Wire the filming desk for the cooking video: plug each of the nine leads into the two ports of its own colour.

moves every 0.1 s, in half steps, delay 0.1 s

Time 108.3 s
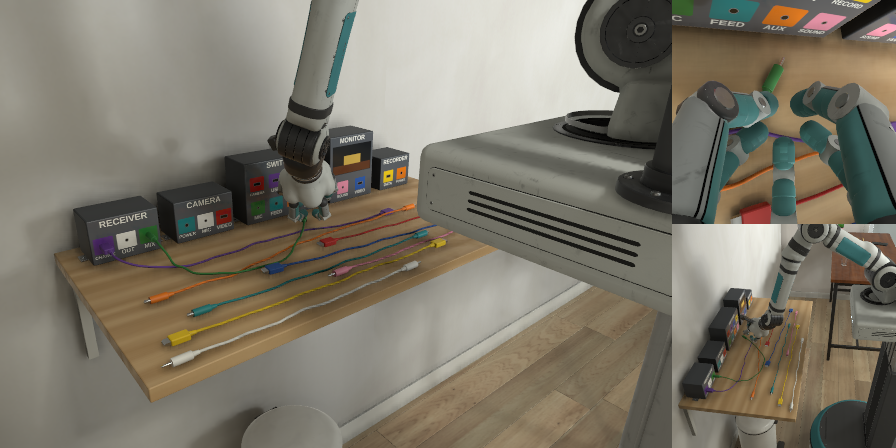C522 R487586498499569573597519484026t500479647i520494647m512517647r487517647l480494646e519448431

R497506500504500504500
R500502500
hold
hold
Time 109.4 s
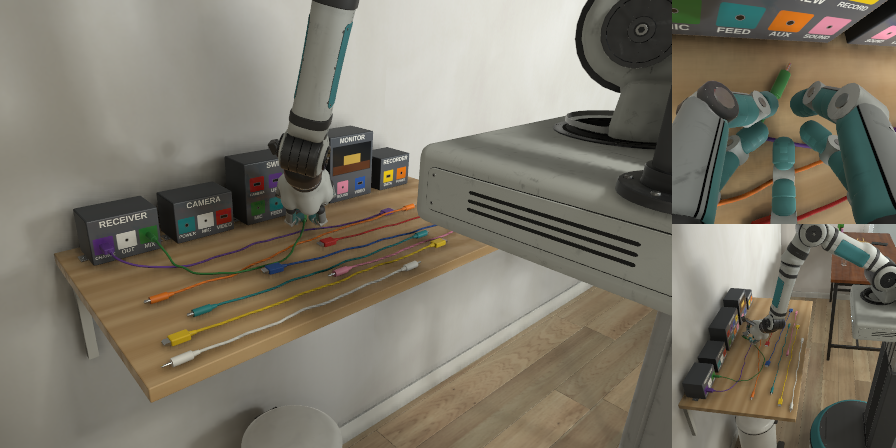C522 R485587498496566575596523484026t500479647i520494647m512517647r487517647l480494646e517451431

R499506523
R495512534
R496516538
R497518527501500501500
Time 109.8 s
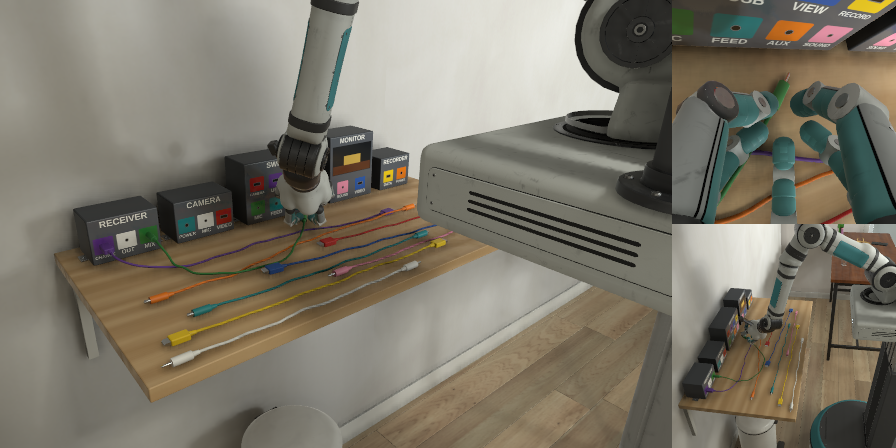C522 R485589503497566575596523484026t500479647i520494647m512517647r487517647l480494646e517453434

R499518514
R502516506
R503510503t500502500i498501500m499498500r502498500l501500500
R501508501t500506500i494502500m497495500r503496500l505501500
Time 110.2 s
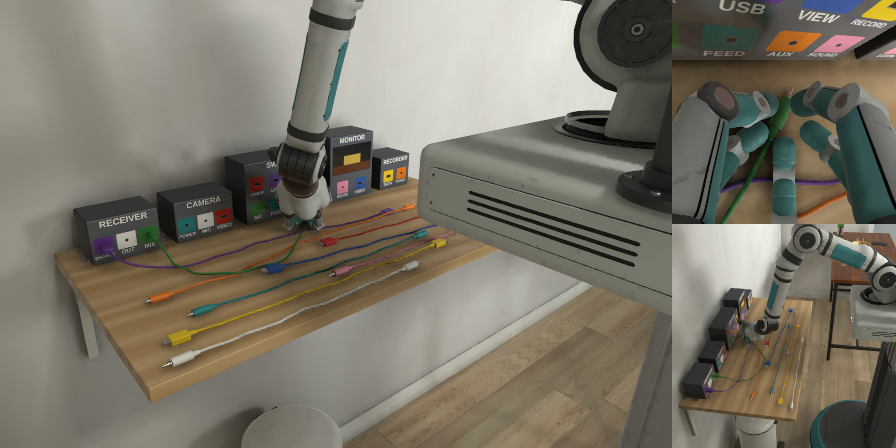C522 R484593507496565576596524484026t500479647i520494647m512517647r488517647l480494646e516458436

R501510501r502496500
Rt500506499i494502499m496495499r501495500l504502500
R504508502t500506499i494502499m496495499r501495500l503502500
Rt500505500i494501500m497496500l503503501
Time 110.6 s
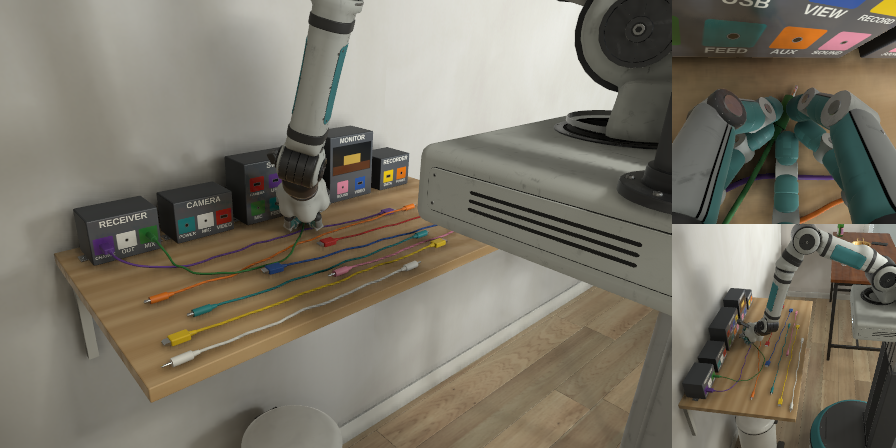C522 R484595507496566575596523484014t500485647i515496647m509512647r493513646l486494646e516459437

R503506500t500504500i495501500m497496500r500495500l502503501
R503508500t500505499i494502499m496495499r501495500l504503500
R503508500t500506499i492503501m495494500r501494500l504504500
Rt500507499i492503501m494493501r501493500l505504500
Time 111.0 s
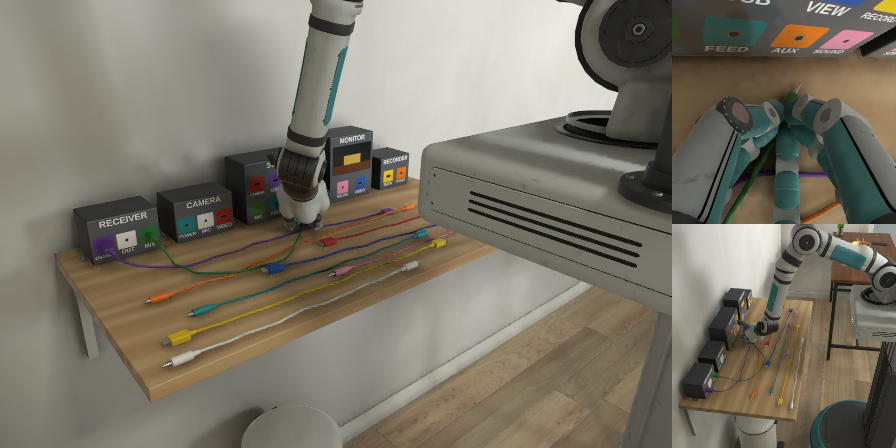C522 R484595507496566575596524484008t500488648i511496648m508510648r496511647l490494647e516459437

Rt500508499i490503499m493492499r502492501l506504502
Rt500509498i490503496m492491496r503490500l507505500
Rt500512497m491490495r503490498l509505498
Ri491503496m491491495r503490497
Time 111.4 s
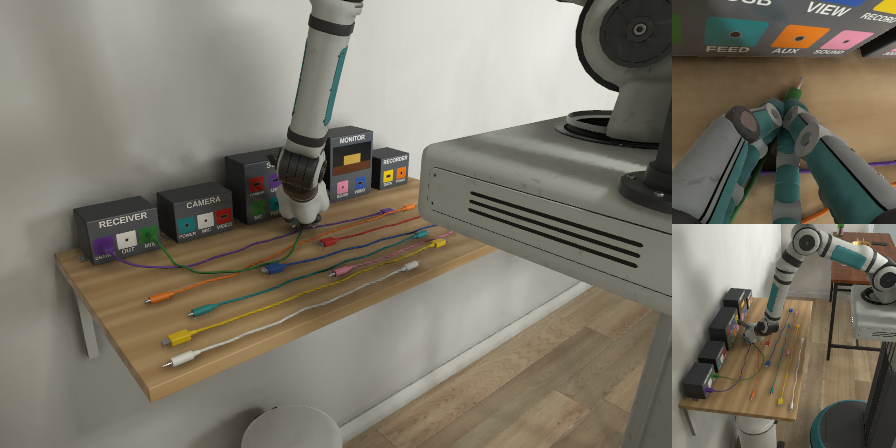C522 R483595507496565576596524484007t500488651i509497651m509509652r497510651l492495651e516459437

Rt500520489i479507488m483480487r510480488l520509489
R505504503t500533475i459513468m470462466r523462468l540515469
R505496503t500545459i446517441m461451438r531450441l554520442
R506486500t500542462i450515445m462452440r530453444l553517444
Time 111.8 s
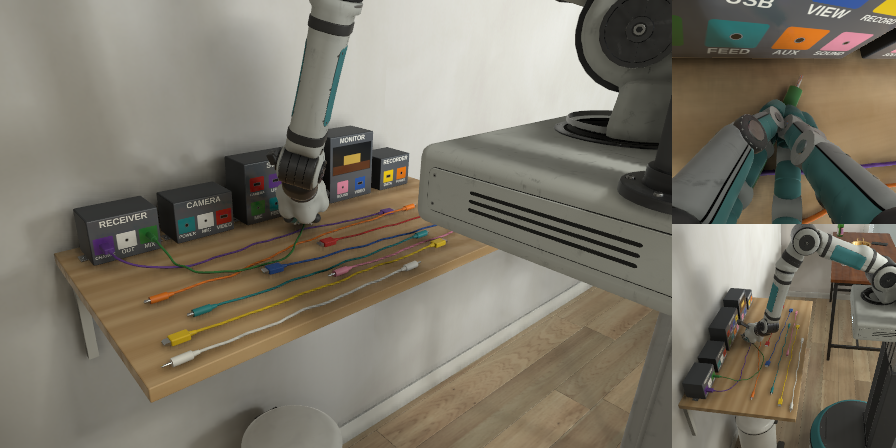C522 R483595507496565576596524485003t500491650i503500649m509508652r499508650l493498651e516459437

R504474499t500542463i451515445m462451439r530452442l553515443
R503462497t500542462i450515443m462451437r531451440l554514441
R503462497i450515442m461450436r531451439l555514440
R503476500t500543460i449515440m461450434r531450437l555514438
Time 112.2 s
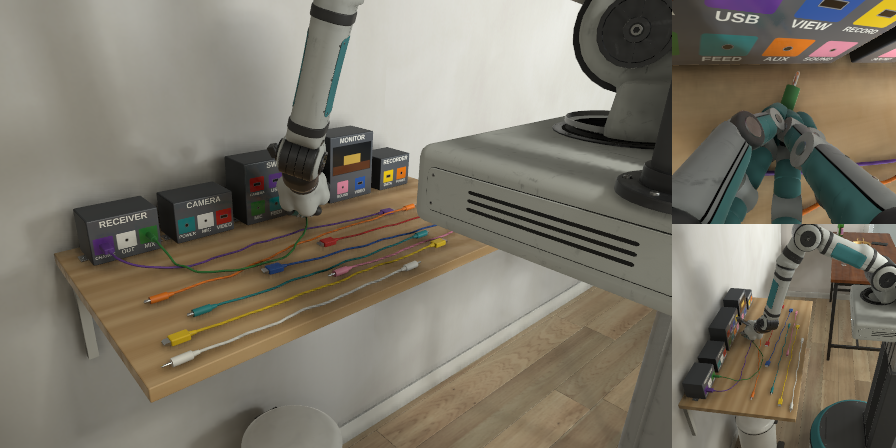C522 R484590507496565576596524484002t500492649i503500649m508508652r499508651l494500650e517455436

Ri448516438m461450432r532450435l556514436
R503498500t500544459i448516437m460449431r532450434l556514435
Rt500544458i447516435m460449429r532449432l557515433
hold
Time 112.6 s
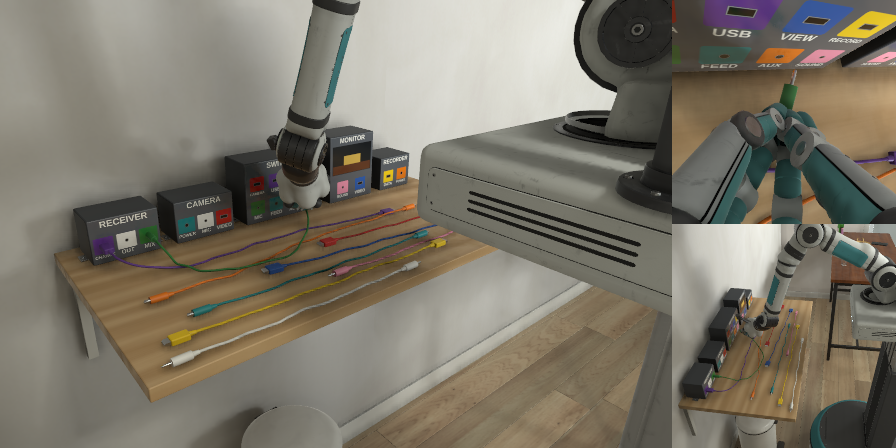C522 R484587507496565575596524484003t500492649i503500649m509508652r499509651l494500650e518453435

hold
R503498500
hold
Rt500541463i450516444m462451438r530451441l554514442
Rt500536470i455515455m466455450r527456453l548513454
Rt500530476i462513466m470460461r522462464l541511465
Rt500524482i469512476m475467472r517469475l533509475
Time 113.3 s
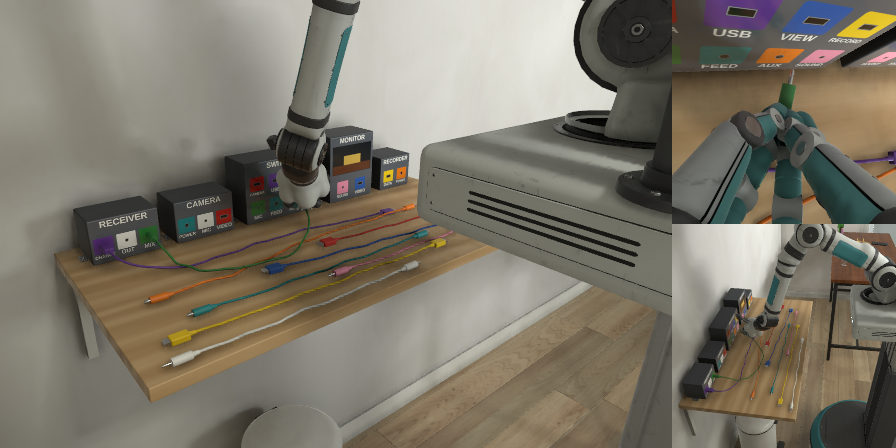C522 R484587507496565576596524484003t500492649i503500649m509508652r499509651l493500650e518453435

Rt500518488i478509485m481475481r511477484l523506484
R503494495t500511493i489507493m488483489r505486492l513503492
R503490489497498500500t500506496i496505497m493488494r501492497l506501497
R500484479494492500500i496506497m493488493r501492496l506501496
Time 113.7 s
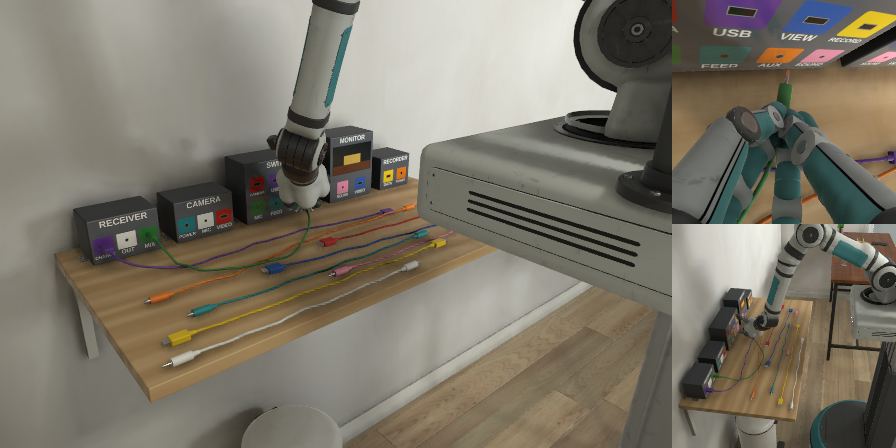C522 R484587507496565576596524484005t500491649i503500649m510509653r498509651l492500650e519452435

R496478469492486499500
R488480462489480499500t500507496
R481486461487476498500i496507497m493488493r503492496l506501496
R475494466486476496500t500506496
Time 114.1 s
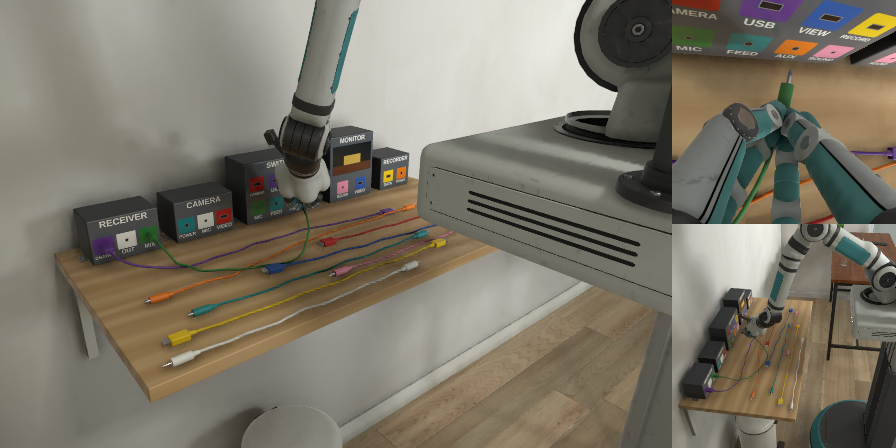C522 R482584500490570571597522492007t500490649i504500649m510510653r496510651l491499650e521446432

R469500474486476496500
R466504482487478498500t500504496i497507497m493488494
R467508490489480497500m494488494l506502497
R472510498492484497500t500504497
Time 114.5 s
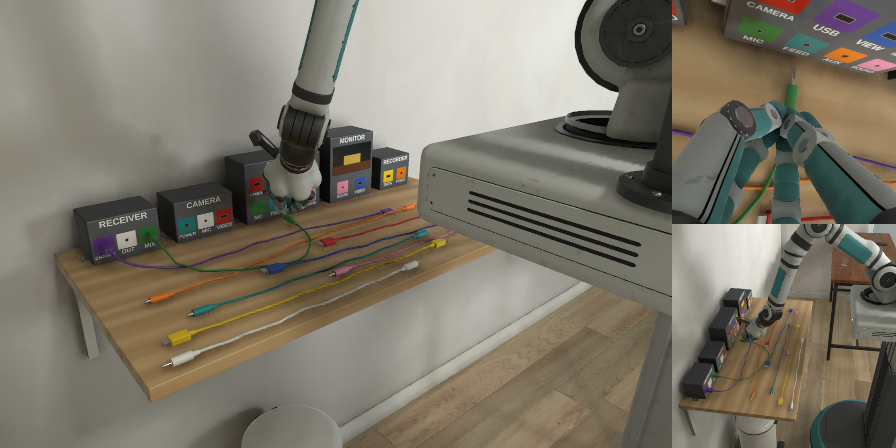C522 R475584494480577561598519508008t500489648i504501649m511510652r496510651l490499650e523444430

R477510504494490500500
R485506508
R494504505499498501500i496507497
R500500503
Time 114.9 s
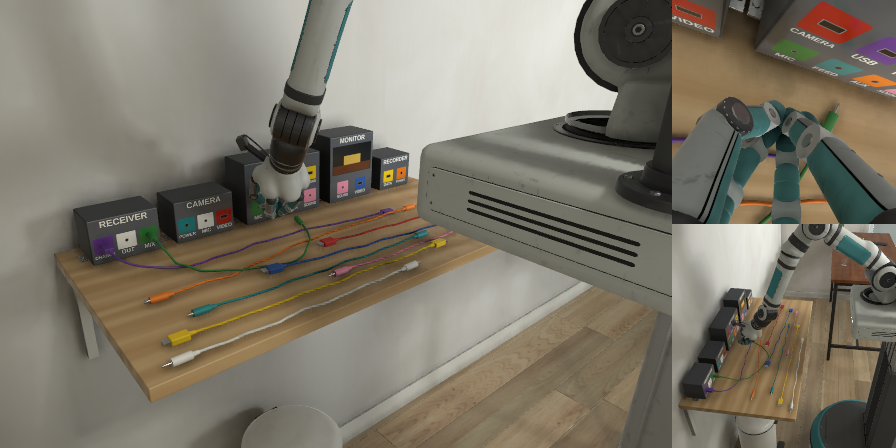C522 R469586494477580556597518515008t500489647i504500649m511510652r496510651l491499650e521446431

R503498500500500500500m494488494
R503498500t500504497m495488494r502492496
hold
Ri495507497r502493496
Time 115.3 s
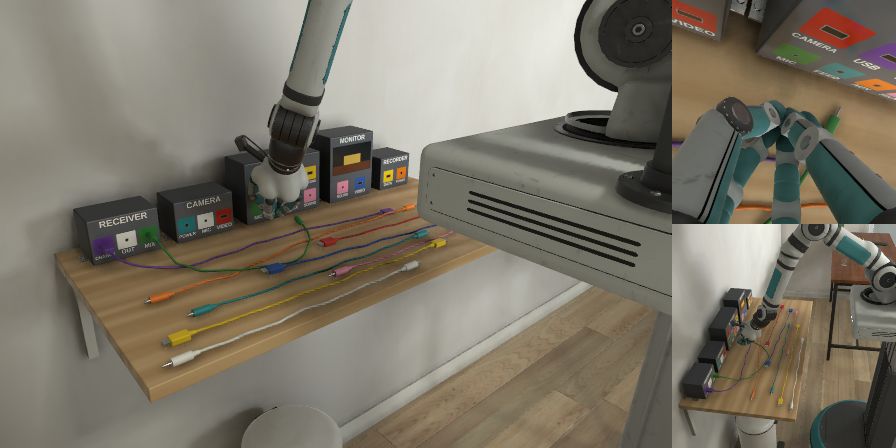C522 R468587494476580556597518515009t500488647i504500649m511510652r496510651l491499650e521446431

R506496500t500503498i497507498m496490495r501494497l504502498
R511492501501500501500t500499499i501505498m499493495r498498498l499500498
R521490500505500503500t500493500i512502500m504500495r494504498l492498498
R531488499508500503500t500489500i513501498m506503495r492508497l488496498
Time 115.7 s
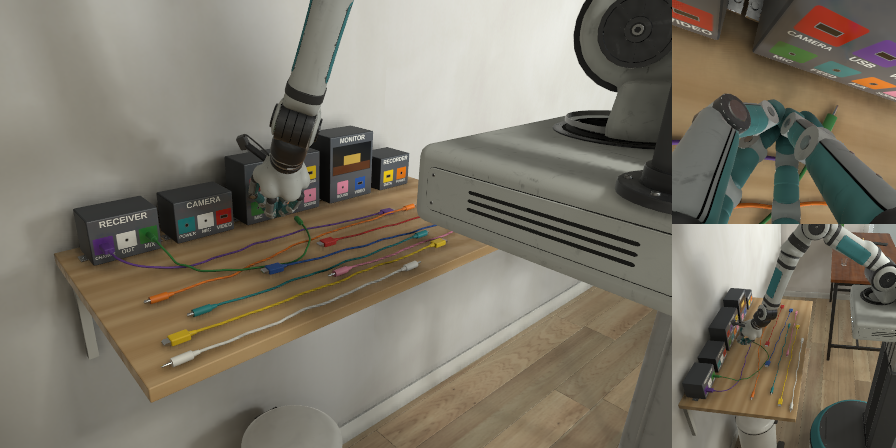C522 R470586495476579556597519515011t500487647i504500649m512510651r495511650l489498649e522446431

R541492498511502503500t500489500i516500499m508505496r491510498l487496499
R549494502514502506500i514499499m507504497
R552500502515500508500t500497500i510500501r496504500l495498500
R552504502514500506500t500501500i506502501m502501500l499499500
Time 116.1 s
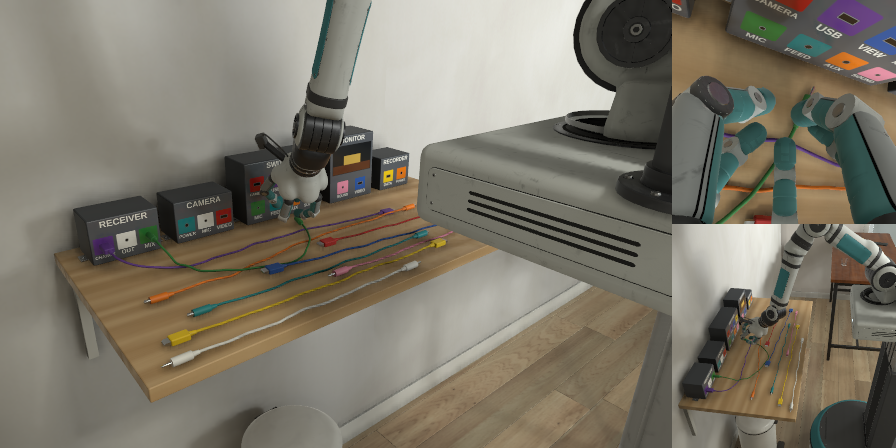C522 R478584495473573563596521516033t500475647i518500646m521515647r487520647l477494647e524444432

R544510501512500505500i502499501m496502500r500499500
R532510503511500503500i502501500m500499500l502500500
R521508503t500501500i500497500m495501500
R513506502504502502500t500501500i500496500m496501500r501499500
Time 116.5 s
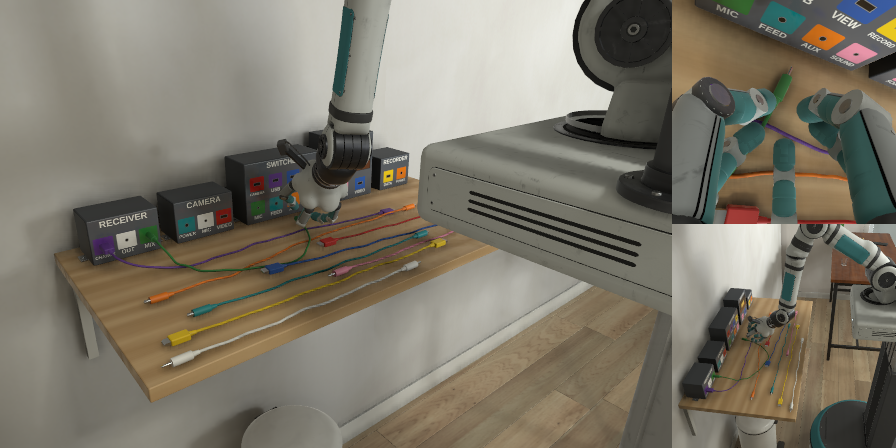C522 R486586496471566569596523518033t500477647i521501647m521516647r486519647l477494647e525446435

R508502501t500501500i499496500m495501500
R504500499500500500500t500501500i499497500m496500500l501500500
Rr501499499l501499499
Ri500498500
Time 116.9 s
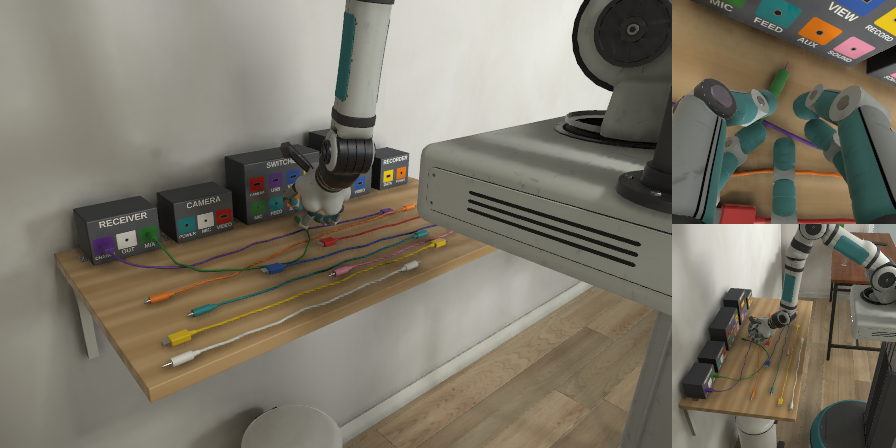C522 R487587496471565570596523518029t500478647i520496647m516517647r487518647l478494647e524447436

R503500500m498500500
R498502507
R492506518
R484512527500498500500t500501500l501500500
R481516533i500499500
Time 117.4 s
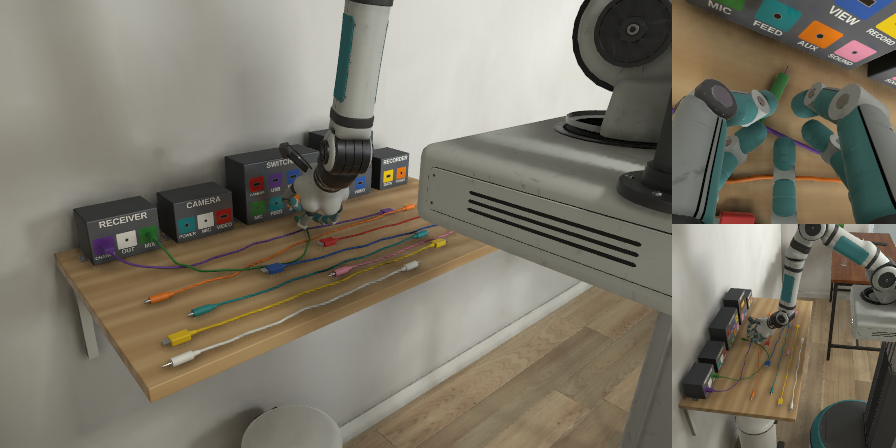C522 R486588498471565570596523518027t500478647i520495647m513517647r488518646l479493646e524448437

R484518527m499500500r500499500
R493520517
R500516506
R501510501t500501500i498500500m499499500
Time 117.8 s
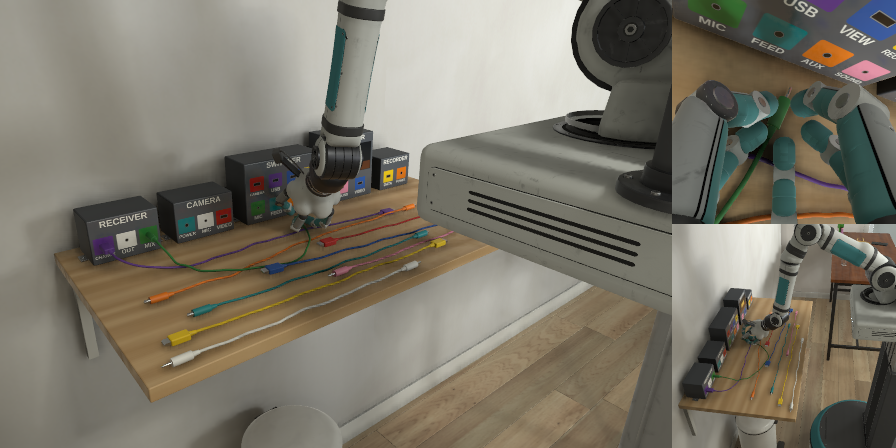C522 R482592503471566570595523519026t500479647i520494647m513517647r488517646l480493646e522454440

R501508501t500505500i495501500m497496500r501497501l503502501
R503510503i495501500m497495500r501496501l503502501
R503510503t500505500i494502500m496495500r501496501l503502501
R503510503t500505500i494502499m496495499r501495500l504504500
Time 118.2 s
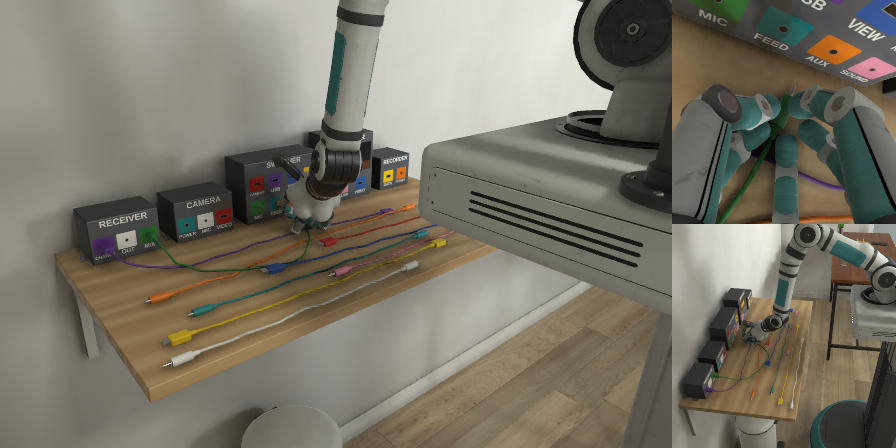C522 R482594503471566569595523519019t500483647i517494647m511515647r492515646l484493647e522455441

Rt500505500i494502499m496495499r500494500l504504500
R503508503t500505500r500494500l504505500
R503508503t500508496i490503495m492491494r503489495l510507494
R501508501t500520487i474509481m482477480r513475481l525513481
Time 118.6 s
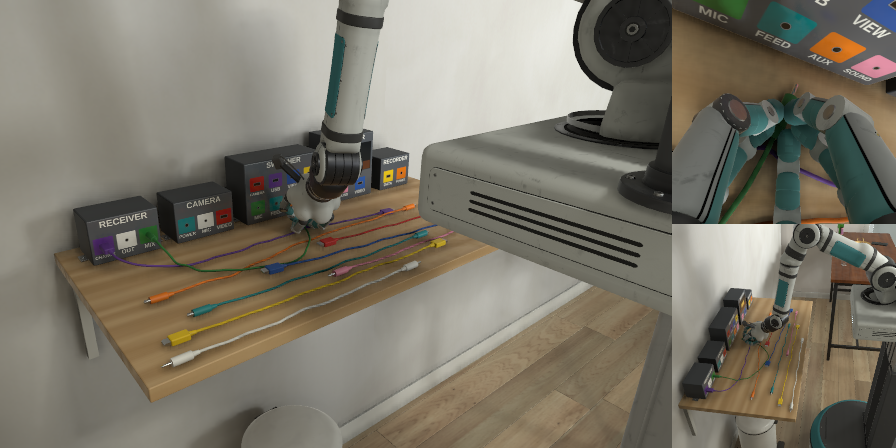C522 R482595503470566569595523519010t500487647i512496647m509510648r496513647l488492647e522456441

R501508501t500528479i465512469m476469467r519468468l535516468
Rt500523483i470510474m479473473r516472474l530514474
Rt500519487i475509480m482478478r513476479l526511479
R504506502i474509479m481477477l526511478
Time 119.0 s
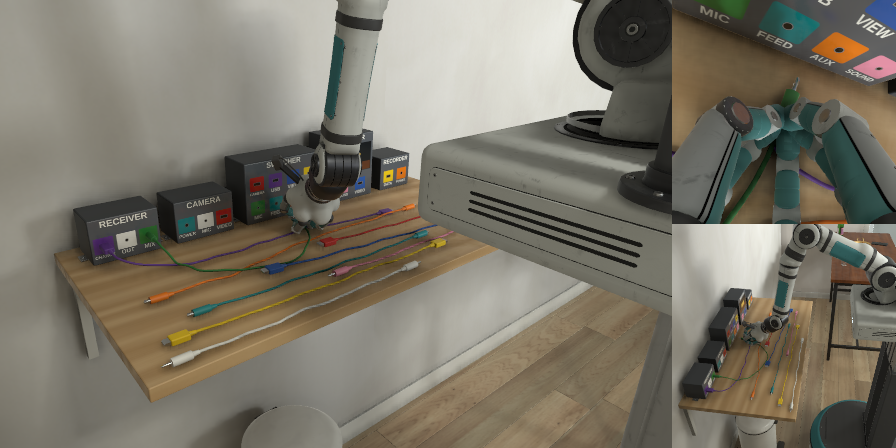C522 R482595503470566569595523519002t500491645i507497645m507507646r498509645l491495645e521456441

Rt500520486i473509478m481476476r514475477l527511477
Rt500521485i472509477m480475475r515474476l528512476
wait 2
R504502502
R504496502
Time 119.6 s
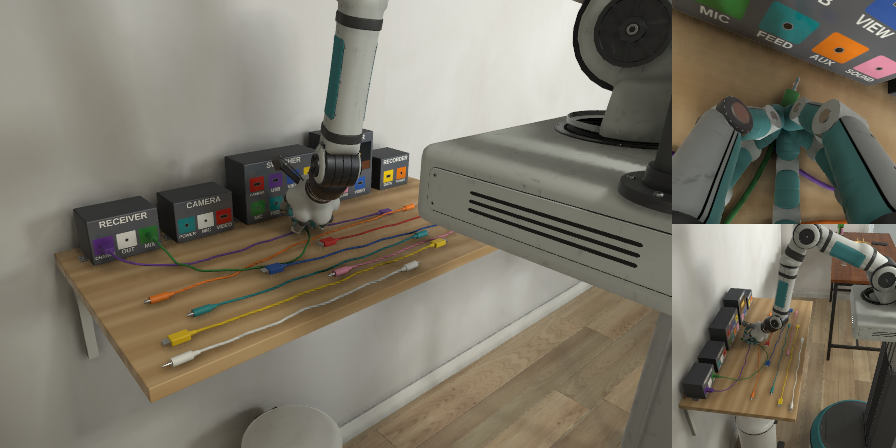C522 R482595503470566569595523519003t500491645i507497645m507507646r498509645l491495645e521456441

R504490502
R504484502i473509477
R504478499t500502499i497501499m496497498r500495498l504503498
R503476497t500510494i486505490m489487489r507485490l515507490
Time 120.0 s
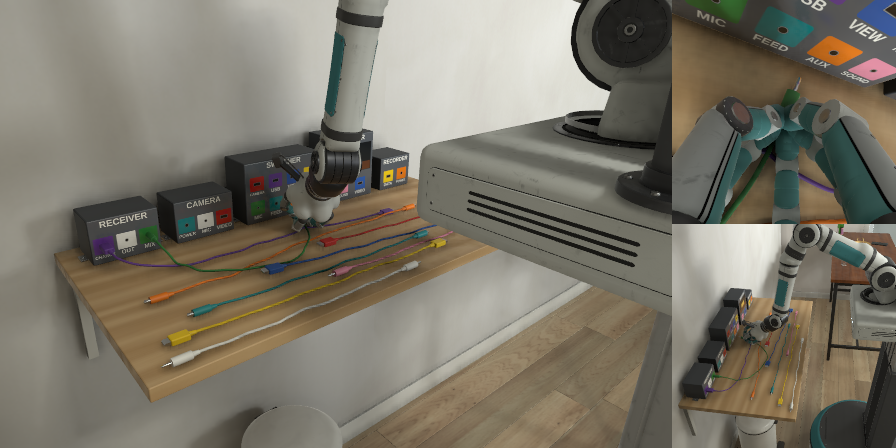C522 R482594504471566569595523519002t500491645i507497645m507507646r497509645l491496645e522455441

R501474499t500518487i475508480m482478478r514477479l526510479
R503476500t500521486i473509478m481476476r516475477l529511477
R503486500t500519486i474509479m482477477r515476478l527511478
R503494500t500514491i481506486m486483485r511481485l520508485
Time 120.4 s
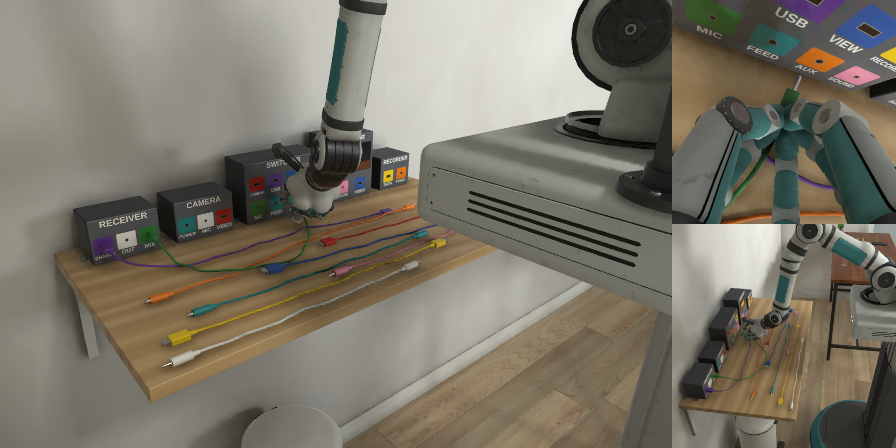C522 R482589504470566570595523519003t500491645i507497645m506507646r496509646l491496646e524451439

Rt500513492i482506487r510482486l520508486
hold
R501498499499498501500
R500496497497498500500t500508495i489504493m491489492r506488492l513506492
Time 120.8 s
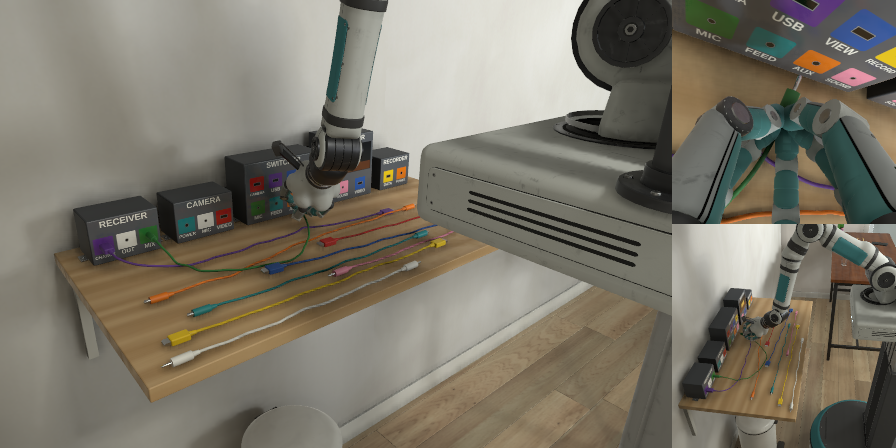C522 R482588504470565570595523519003t500491646i507497645m507507646r496509646l491496646e524450439

R496492496496498498500l512505492
R488490489492496497500
R481488485486492494500t500510494i486505491m489487489r508486490l515506490
R476488482482490492500t500512493i484505489m488485487r509484488l517507488
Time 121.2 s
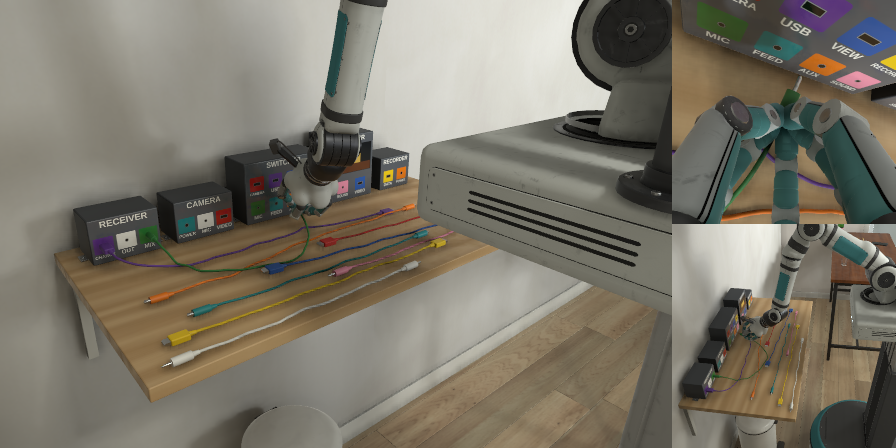C522 R481588502470569566595523520004t500490646i508497645m507508647r496509646l490496646e525448438

R474490480478490490500t500514491i481506487m486483485r511482486l520508486
R473492481479490489500t500516490i479507485m485481483r512480484l522509484
R473496484482492492500t500517488i477508482m484479480r513478481l524509481
R475500487485494492500t500518488i476508481m483478480r514477480l525510480
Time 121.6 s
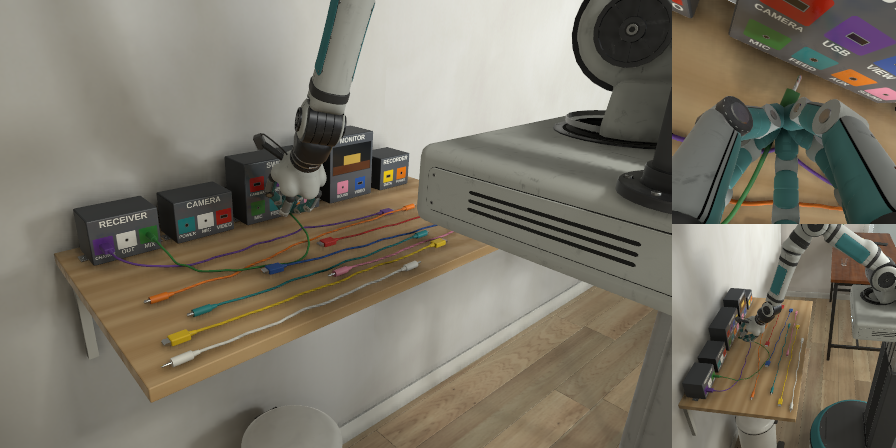C522 R475586498471579554595518524003t500491646i508497645m507507646r496509646l490496646e526444435

R479500492488494492500t500512492i483506488m487484486r510483487l518507487
R483500496490494495500
R489500499493496498500
R494500502t500510494i486505491m489486489r508485490l515506490
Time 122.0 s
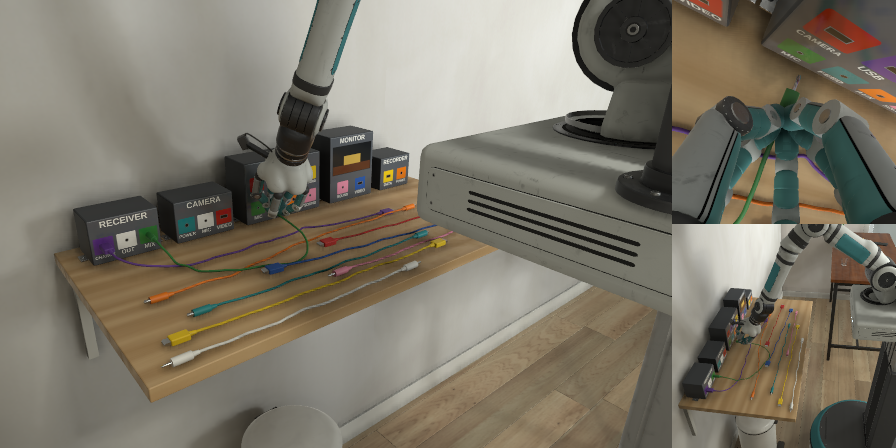C522 R469587496473585545595516527003t500491646i507497645m507508646r496509646l490496646e525445435

R497500503t500512493i483506489m487484487r509483488l518507488
Rt500515491i481506486m486482484r511481485l521508485
R503498500t500516489i478507483m484480481r513479482l523509482
Rt500518488i477508482m483479480r514478481l525510481
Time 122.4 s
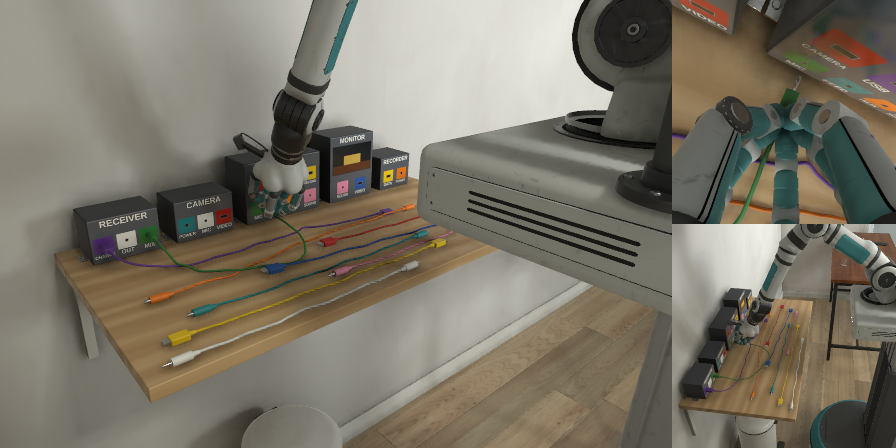C522 R468587496473586543595516527004t500491646i508497645m507508646r496509646l490496646e525445435

Rt500512493i484505489m488484488r509483488l518507488
Rr509484488
Rm488485487
R501500501t500500501i502500502m499500500r498500501l499501501
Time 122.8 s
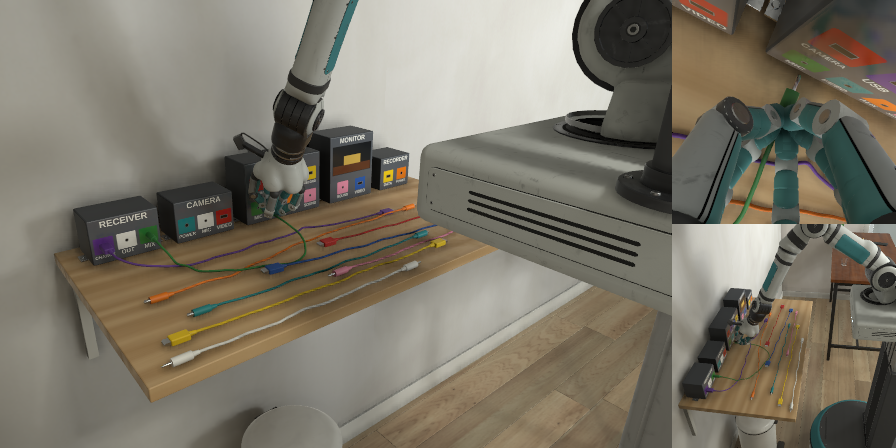C522 R468587496473586543595516527004t500491646i507497645m507508647r496509646l490496646e525445435

R501500504t500502499i499501499m496497497r500496498l503502498
R501500504499502499500t500506497i493502496m493492495r504492495l508504495
R501500504t500501499i499500500m498499499r500498500l502501499
R500500503t500501500i500500501
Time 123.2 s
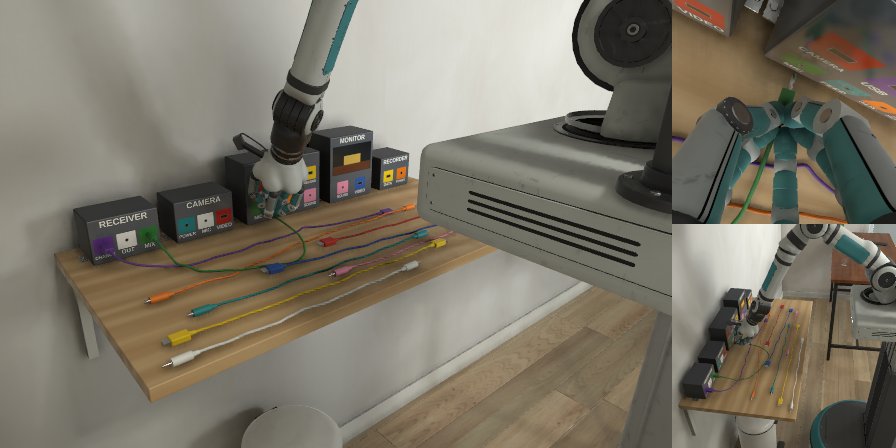C522 R468587497474586543595515527006t500489647i509497646m507509647r495510647l489495647e524446435

R500498503
R498498504m498498499
R498498507
R498498507i499500499
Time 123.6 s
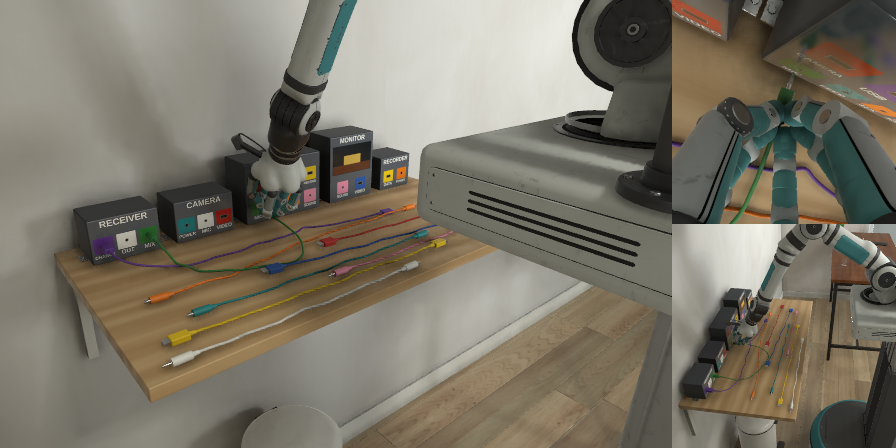C522 R467587498474587543595515526008t500488648i510497647m508510648r494510648l488495648e524447436

R497498505
R495498507l503502499
R495496510l504502499
R494496511r501497498l506502498
